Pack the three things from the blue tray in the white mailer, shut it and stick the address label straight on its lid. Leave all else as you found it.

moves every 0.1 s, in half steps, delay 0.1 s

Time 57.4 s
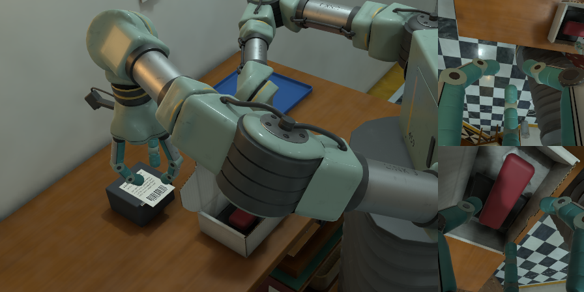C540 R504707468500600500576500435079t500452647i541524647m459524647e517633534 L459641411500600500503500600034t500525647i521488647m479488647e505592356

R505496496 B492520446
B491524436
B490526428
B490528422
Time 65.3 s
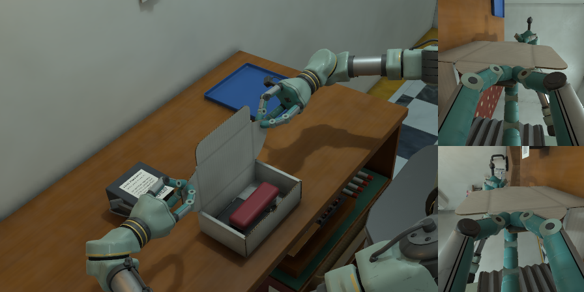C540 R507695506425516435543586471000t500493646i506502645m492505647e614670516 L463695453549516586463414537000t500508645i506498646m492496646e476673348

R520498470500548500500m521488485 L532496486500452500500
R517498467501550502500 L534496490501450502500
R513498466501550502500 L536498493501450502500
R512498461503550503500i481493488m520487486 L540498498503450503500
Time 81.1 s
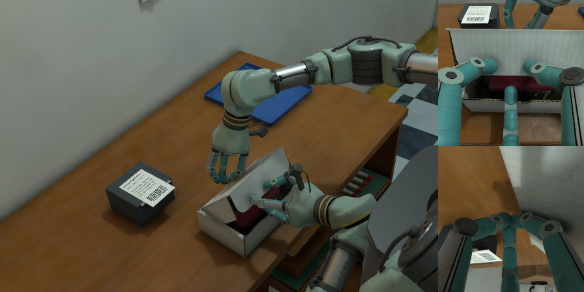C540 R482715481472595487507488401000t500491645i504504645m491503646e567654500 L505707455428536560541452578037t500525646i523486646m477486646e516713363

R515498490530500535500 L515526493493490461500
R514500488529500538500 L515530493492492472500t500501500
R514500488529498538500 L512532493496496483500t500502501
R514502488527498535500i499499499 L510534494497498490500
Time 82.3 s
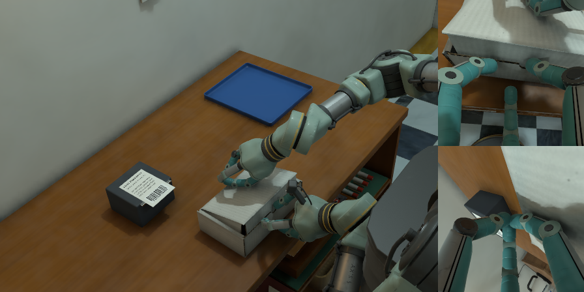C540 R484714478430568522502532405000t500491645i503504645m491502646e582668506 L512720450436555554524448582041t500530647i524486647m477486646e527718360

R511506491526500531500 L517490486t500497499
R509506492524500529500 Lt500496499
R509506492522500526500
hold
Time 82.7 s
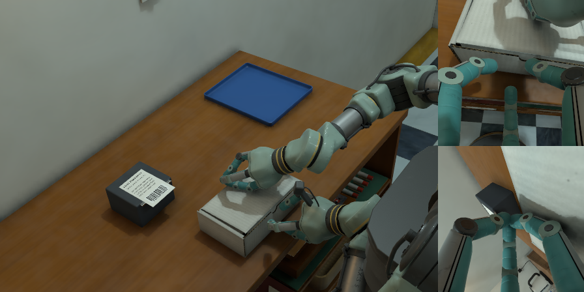C540 R485714478421553529496544410000t500491645i504504645m491502646e586675504 L514718448436555554525448582039t500528647i524486647m477486646e529719359

R506504498509500511500
hold
Rt500503499
hold
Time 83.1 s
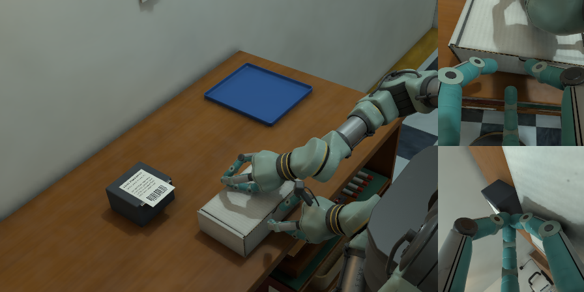C540 R486714477418547532493548412000t500491645i504504646m491502646e588679503 L514718448436555554524448582038t500527647i524486647m477486646e529719359

hold
hold
hold
Ri499499499
L499498498
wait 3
L502498499
hold
R502500499 L499498496500500503500
R504482499 L479496475504494507500
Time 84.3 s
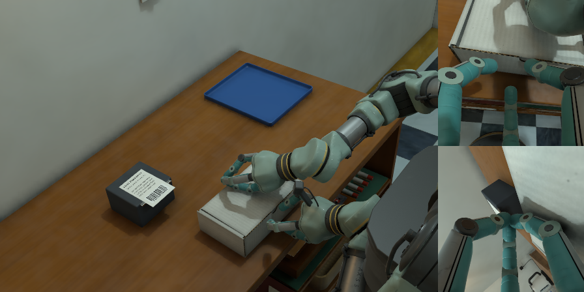C540 R486714477418547532493548412000t500492645i504504646m491503646e588679503 L514718448436555554524448582038t500527647i524486647m477486646e529719359

R506464500499500498500m503499498 L457494452506486513500
R514452504497498487500t500497500i504502500m499501499 L434490428508480519500
R524452506492496472500t500488501i512507501m492505501 L421488412509476524500
R533462509489496462500t500483501i518510501m487508501 L410486406509474526500
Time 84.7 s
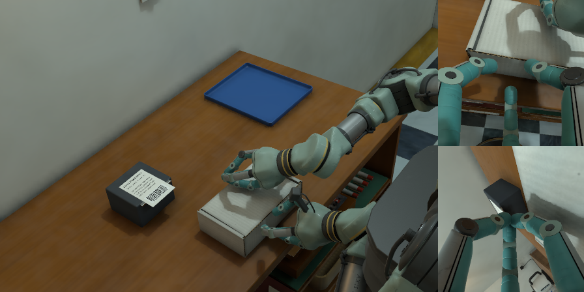C540 R486710478418548532494547412001t500491645i505505646m491503645e588677504 L509718443430550551523448582038t500527647i524486647m477486646e527719354

R539474512487496456500m488508501e490420535 L403488412509476526500
R542482512487494453500i509504500m493505500 L392486434504482523500
R540486513486494452500t500498500i503501500 L383486463500492518500
R540488513486494452500i500499500m500501500 L383484507492506509500
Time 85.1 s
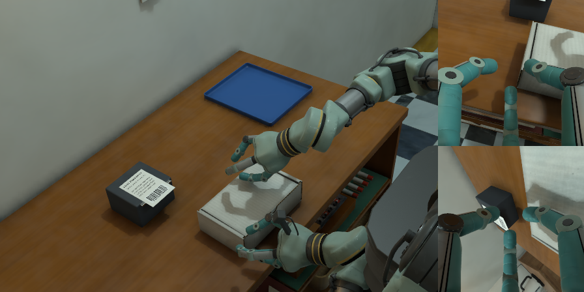C540 R492706479430566526505542409033t500475646i521514647m479511646e587666509 L494716430419538544520447582038t500527647i524486647m477486646e519715341

R540490513486496452500t500501500 L390488546486518502500
R540488513486496452500i499499500 L402486579482528494500
R542490512486496452500i499499500 L415490598479532491500
R542488512486494452500t500501500 L424490608481534490500
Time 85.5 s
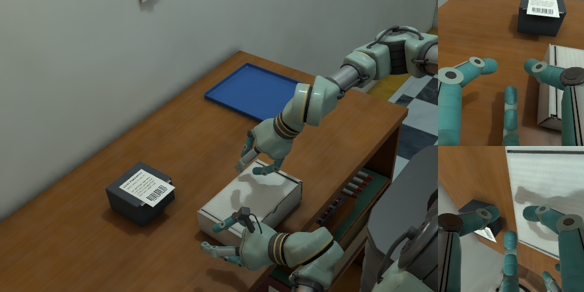C540 R498706481448583519518532407033t500475646i521513647m479512646e585655512 L476714434420537547526452584038t500527647i524486647m477486646e504706340

R542488512484494450500m501500500 L429492612484532490500
R540488513484494450500t500501500i499499500 L429494609492526496500
R539490512486494452500 L434498602501516502500
R539490512486496452500 L443504584513502510500
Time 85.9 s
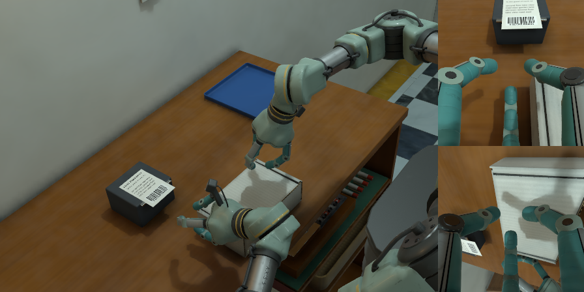C540 R505705483471595511527519406032t500476646i521512647m479512646e582646513 L465714451430545555538458583038t500527647i524486647m477486646e491695350

R537490510486496455500 L457508564521492516500
R529492507490496466500 L477506538520490515500
L491504518
hold
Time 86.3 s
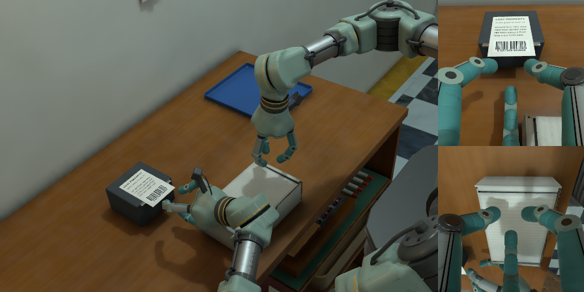C540 R511704485494600503532505405030t500477646i520512647m480512646e579640512 L456715463427537558540454580038t500527647i524486647m477486646e491694359

R504496499
hold
hold
hold
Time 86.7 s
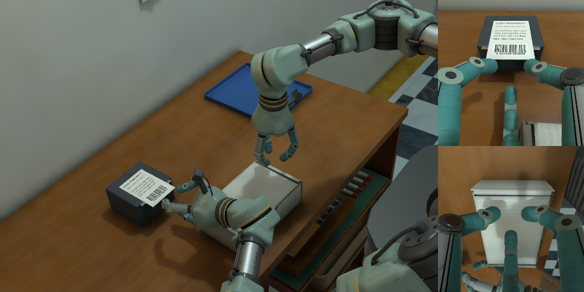C540 R512704485498600502533503406030t500477646i520512647m480512646e578639512 L456715464426534558540453579038t500527647i524486647m477486646e492695360

hold
R500498497
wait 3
L485498513
L467498525t500495500i497502500m503502500
L456498534t500488500i490506500m510506500
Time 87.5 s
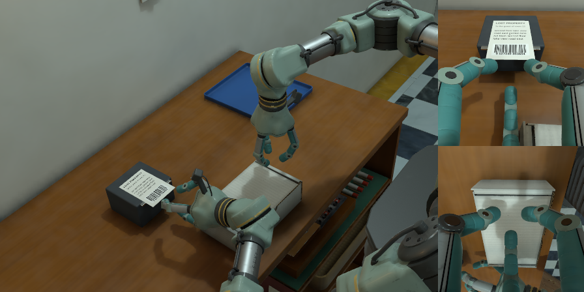C540 R512704485498600502533503406030t500477646i520512647m480512646e578639511 L455715464426534558540453579038t500527647i524486647m477486646e492695360

L455498533i490506500
L463502528t500494500i494504500m504503500
L471500522t500497500i495503500m504503500
L483500514t500496498i496502498m505503498
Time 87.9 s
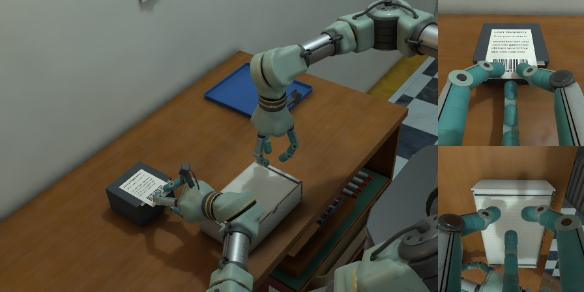C540 R512704485498600502533503406030t500477646i520512647m480512646e578639511 L448716470426534558540453579018t500516647i515492647m485491647e490692365

Lt500499500i498501500m503501500
hold
Lt500497501i498501501m502501501
L502498499t500495500i496502500m504502500
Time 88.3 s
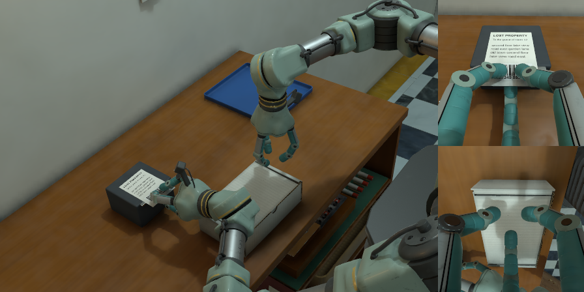C540 R512704485498600502533503406030t500477646i520512647m480512646e578639511 L446716471426534558540453579013t500514647i513493647m488493646e489691367

Lt500494500i495503500m504503500
Lt500494500i495503500m505503500
Lt500495500i495503500m504503500
Lt500495499i495503499m501501499
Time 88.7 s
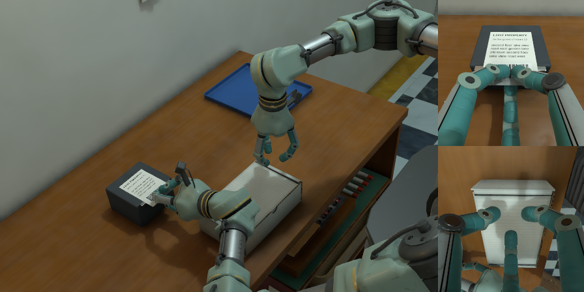C540 R512704485498600502533503406030t500477646i520512647m480512646e578639511 L447716471426534558540453579004t500509648i509496647m491494648e489691367

Lt500494497i494503496m507505496
Lt500490494i488506492m513508491
Lt500487492i483509488m519511488
Lt500487492i484509489
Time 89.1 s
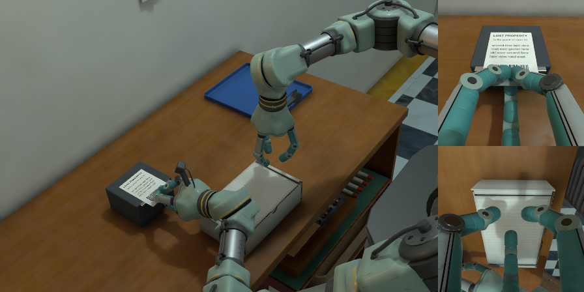C540 R512704485498600502533503406030t500477646i520512647m480512646e578639511 L446716471426534558540453579000t500507647i507497647m491495647e489691367

Lt500487492i483509489
hold
hold
L506484495
L511464491
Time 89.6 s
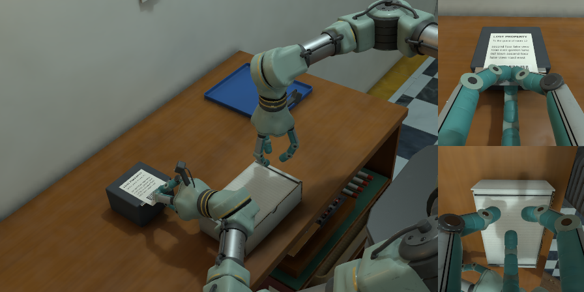C540 R512704485498600502533503406030t500477646i520512647m480512646e578639511 L446716471426533558540453579000t500506646i507497646m493496647e489691367

L518442485
L529426478500502500500t500489494i487507491m514508491
L533420475502506506500t500491495i489506493m511507493
L535424473505514512500
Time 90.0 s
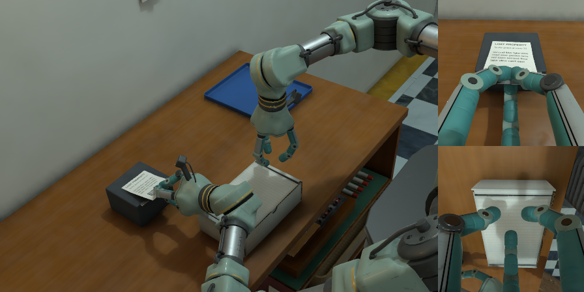C540 R512704485498600502533503406030t500477646i520512647m480512646e578639511 L448709470426534558540453579000t500506646i506497646m493496646e488690365

L530442477507524520500
L524462482509532526500
L519482489512538529500t500490495i488506492m512508492
L519494492513544525500t500491495i489506493m512507493
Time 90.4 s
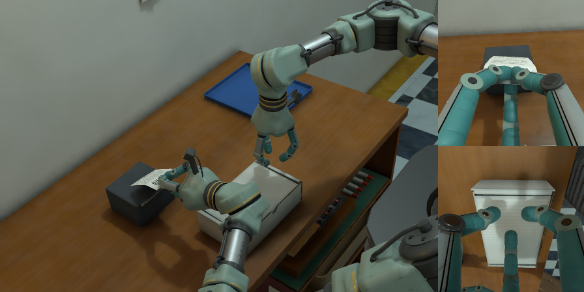C540 R512704485498600502533503406030t500477646i520512647m480512646e578639511 L453700466430526566551455573000t500506646i506497646m493496647e485687358

L519500495512548521500
L519504495510550518500
L520506496509550514500
L520510496506550510500
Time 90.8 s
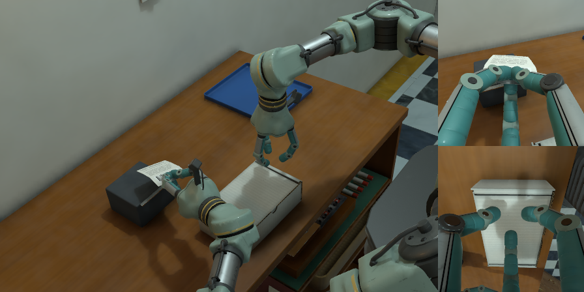C540 R512704485498600502533503406030t500477646i520512647m480512646e578639511 L456699466445513582572458555000t500506646i506497646m493496647e482683348

L524510498504552507500
L529508497501552507500
L533506496497552505500t500490495i488506493m512508492
L539504493495552504500i489506493
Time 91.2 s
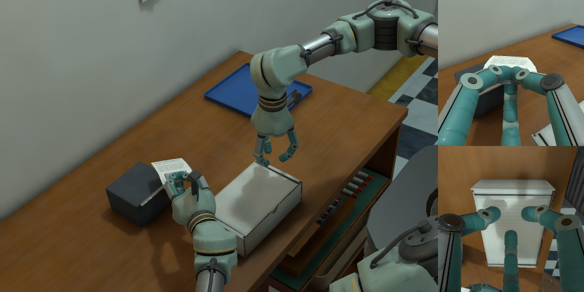C540 R512704485498600502533503406030t500477646i520512647m480512646e578639511 L459700466468508594586461533000t500506646i506497646m493496647e481681341

L542502494491552502500
L546500493490552501500m512507493
L549498493487552500500
L552496493486550499500e487484513
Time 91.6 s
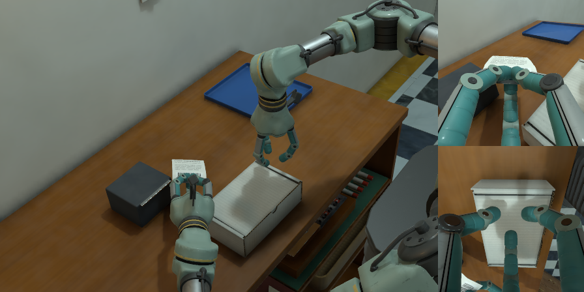C540 R512704485498600502533503406030t500477646i520512647m480512646e578639511 L466701466494511599592463509000t500506646i506497646m493496647e482683338

L555494493484550500500t500491495
L556490492483548499500
L557490494482548500500t500490495i488506493m512508492
L557490494480548498500
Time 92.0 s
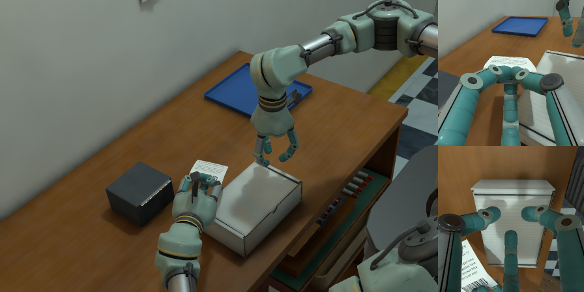C540 R511704485498600502533503406030t500477646i520512647m480512646e578639511 L474701464520519596592463488000t500506646i506497646m493495647e480680340

L557492494480548498500t500491495
L557492494480548498500
L557492494480548498500t500490494
L556490495482546500500
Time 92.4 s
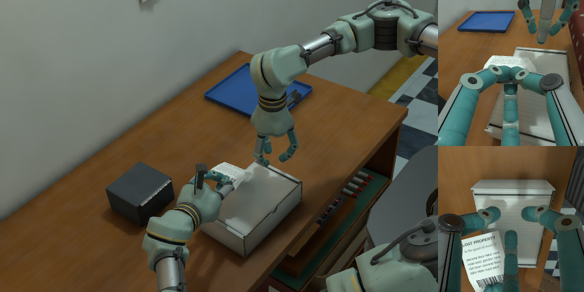C540 R511704485498600502533503406030t500477646i520512647m480512646e578639511 L483701463543528586586460469000t500506647i506497646m493495647e476674345

L543492495486534499500t500491495
Lt500490495
Lt500491495
L506498498498504501500
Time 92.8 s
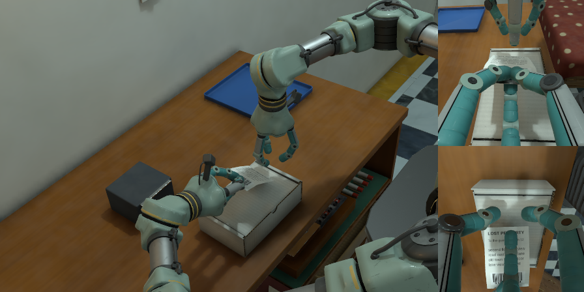C540 R511704485498600502533503406030t500477646i520512647m480512646e578639511 L491700462560534573578456456000t500506646i506497646m493495647e474670351

hold
hold
hold
hold
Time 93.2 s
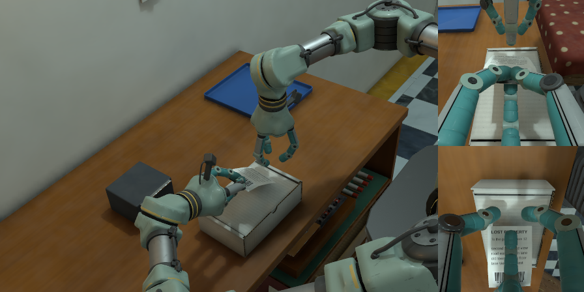C540 R512704485498600502533503406030t500477646i520512647m480512646e578639511 L491700462561534572578456455000t500506646i506497646m493495647e474669352

hold
L503496500
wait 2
L504510499
R500500497 L504526499
R491508486 L504540499498498501500
R477518472 L504544499494498505500
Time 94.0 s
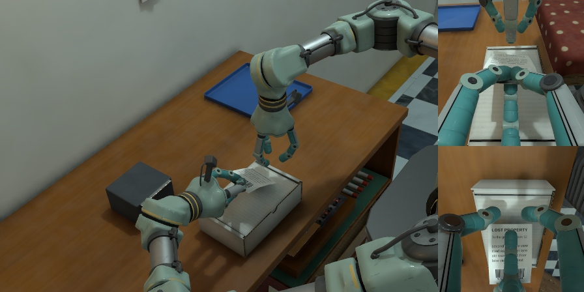C540 R511704485498600502533503406030t500477646i520512647m480512646e578639511 L491702462561534572578456455000t500506646i506497646m493495647e474670352

R468526462 L503544497485498513500
R464532457 L500540494475498521500
R468534459 L500532494469500526500
R475534467 L499524496468498527500
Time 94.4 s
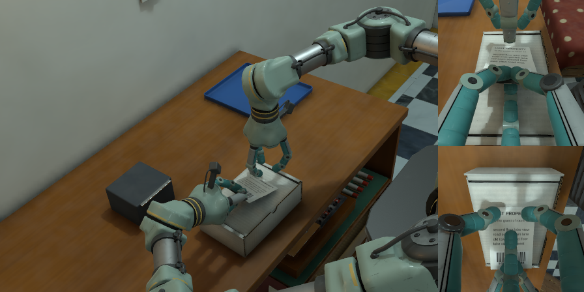C540 R506709480498600502533503406030t500477646i520512647m480512646e573642508 L491710462557544569581458459000t500506646i506497646m493495647e475670353

R484532477 L500514497474498522500
R491532486 L502506499
R498530494
R500528497
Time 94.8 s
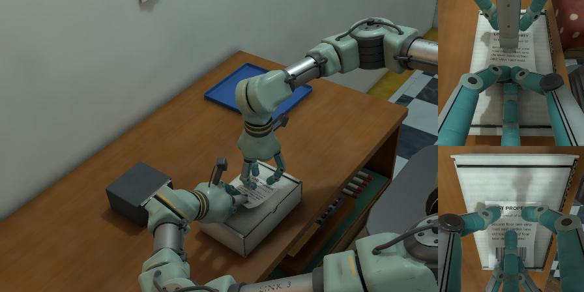C540 R503714476498600502533503406030t500477646i520512647m480512646e569646504 L490713461551558563586462465000t500506646i506497646m493495647e472663355

R502520499
hold
Rm499500501
Rt500502499i497498499m501499500 Li489506493
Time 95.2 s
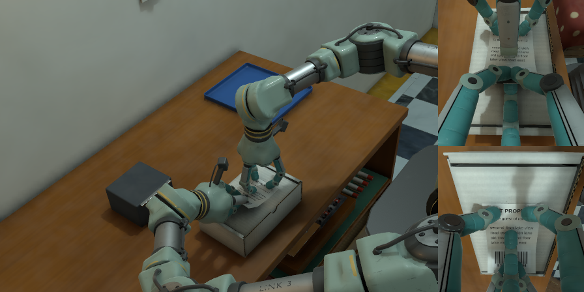C540 R503717476497600502533503406030t500477646i520512646m481511646e568648503 L491713461551559563586462465000t500506646i506497646m493495647e472663356

Rt500505498i493496497m505497498
Rt500507498i491495497m507496498
R506504500m506497498
Rt500496502i505503502m496503502 Lm512507493
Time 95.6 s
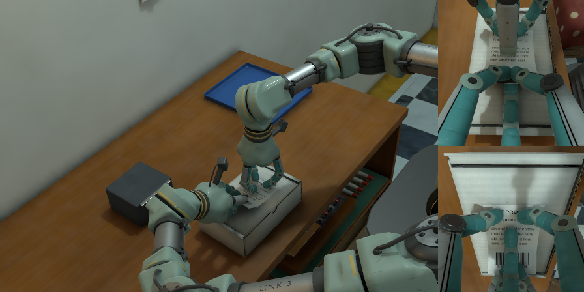C540 R503717476497600503533503406018t500482644i513508644m486508644e568648503 L491713461551559563586462465000t500506646i506497646m493496647e472663356

Rt500493503
Rt500492503 Lt500493497i491505495m509505495
Rt500492503i505503502m495502502 Lt500498499i497502498m503502498
R504504502499500498500i504503502m495502502 L503496500t500501500i501500500m499500500
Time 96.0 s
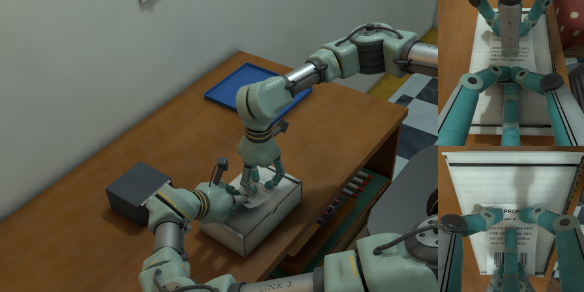C540 R503717476497600502533503406024t500480645i517510645m483510645e569648503 L491713461551559563586462465000t500507647i506497646m493495647e472663356

Rt500493503i504503502m495503502 L503494500t500502500i502499500m498499500
Rt500493503i505503502m495503503 L503492500t500503500i503498500m497499500
Rt500492503m494503503 L502492499t500504500i503498500m496498500
L498492494t500506500i504497500m495497500
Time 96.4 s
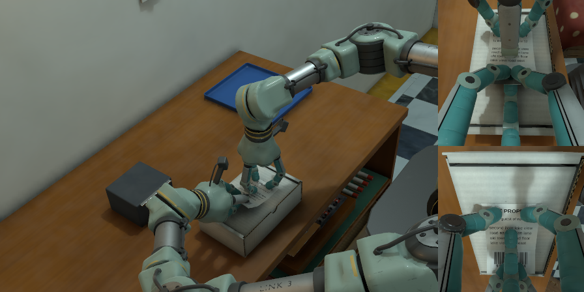C540 R503717476498600502533503406027t500478646i519511646m482510646e568648503 L491713461551559563586462465005t500509647i509495646m490494647e472663356

Ri504502502 L490492485m495498499
Rm493504502 L481492474i503498500
Rt500494502m493503502 L472490463
Ri502500501 L466488456t500504500i504498500m497500498
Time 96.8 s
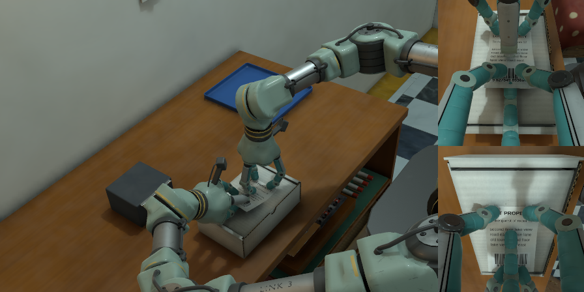C540 R503716476497600502533503406034t500475647i521513647m479512647e568648503 L490712459551559563586462465016t500515647i512493646m485490648e471662355

Rt500496501m498501501 L458480447t500511500i509495500m490496497
Rt500501500i501499500m502499501 L450470437i509495500m489496497
Rt500503499i497498498m503499499 L440458425m491496497
R505504503t500508497i492496497m509495497 L433448418m495498498
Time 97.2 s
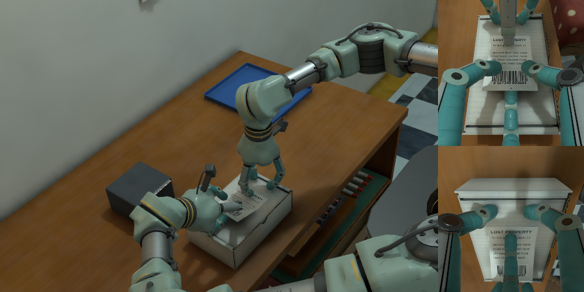C540 R503716475497600501533502406040t500473648i522513648m473516648e569648503 L484709452551558563586462465035t500524647i520489646m475486646e471661349

R504488502t500509496i489493495m513492494 L430442413e493454438
R495466491t500508497m512493496 L440444420m499500500
R478460471m507496497 L461458444500502500500m501501501
R462466451t500494502i507504503m496502503 Lm502501501
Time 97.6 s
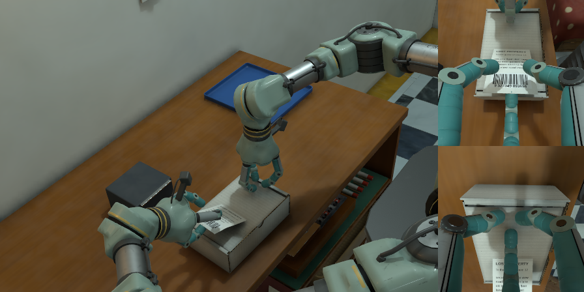C540 R502715475498600502533502406015t500484644i512507643m485509643e568647503 L473702439551559563586462466039t500526647i522487646m472485645e470655339

R452482436t500493503i509505504 L495488488m503501501
R448494434 Lm504501501
R459508448
R475520467 Lm503501501
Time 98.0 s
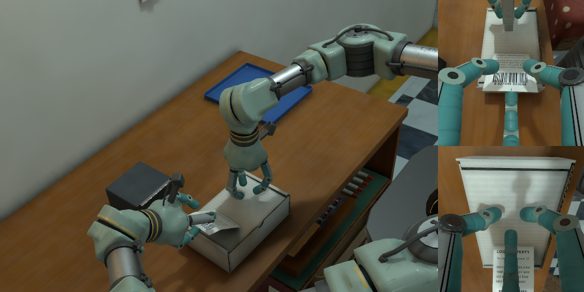C540 R495712466498600502533502406028t500478647i519511646m481511646e560645496 L471700437551558563586462465037t500526647i522487646m475486646e470653336

R490528485
R498530494 Lm502501500
R503522497
R503514497
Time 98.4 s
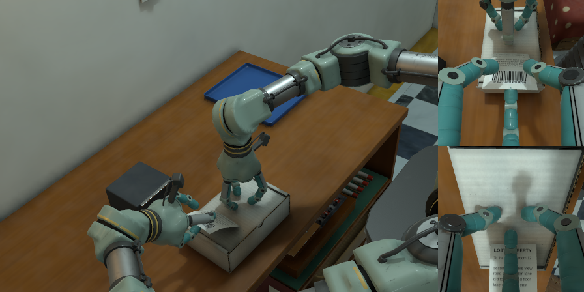C540 R492716463498600502533502406029t500477647i520511647m480511647e557647492 L471700437551559563586462465035t500526647i522487646m478487647e470653336

hold
R503502500t500495500i504503500m496502500
R503482500t500490500i508505500m492505500
R507458505t500493500i506504500m494504500
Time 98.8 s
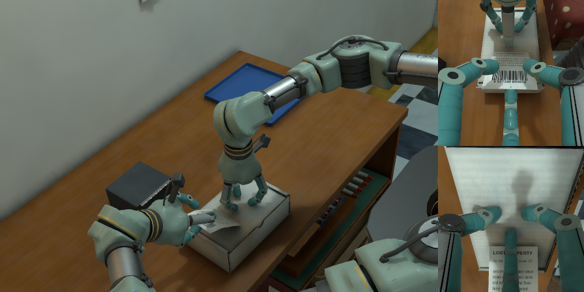C540 R492717463498600502533503406031t500476646i520511646m480511646e557648492 L471700437551559563586462465035t500526647i522487646m478487647e470653336

R517436517t500490500i509505500m491506500
R533426533t500496500i504503500m496503500 Lm499500500
R553430557t500498500i502501500m497501500
R570438577
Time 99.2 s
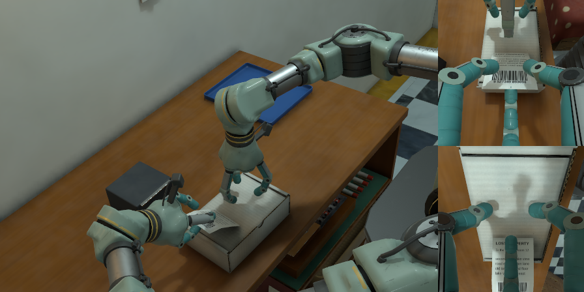C540 R494708466498600502533503406051t500466646i529517646m471517646e558643495 L471700437552558563586462465035t500526647i522487646m478487647e470653336

R579444591
R583448595m501500500
R580452589
R572456580
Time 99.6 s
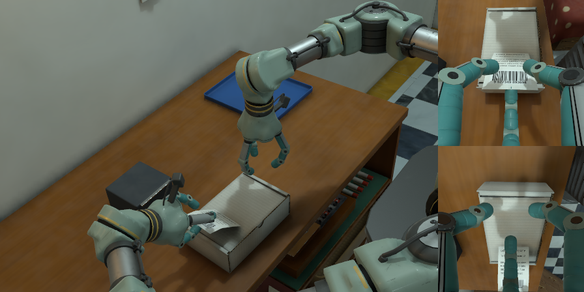C540 R506700479498600502533503406050t500467646i529516646m471516646e570637506 L471700437551559563586462465036t500526647i522487646m477487647e470653336

R552468556
Lm500499500
hold
hold
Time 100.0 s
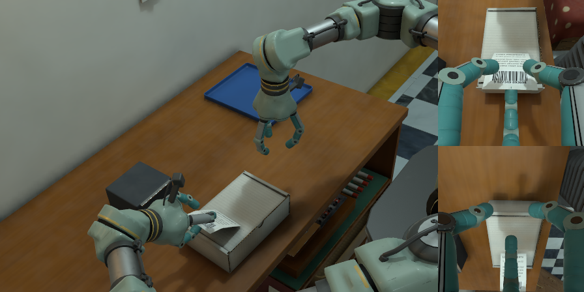C540 R513696488498600502533503406050t500467646i528516646m472517646e580634513 L471700437551559563586462465036t500526647i522487646m477487647e470653336

hold
hold
hold
R503498497 L503494500
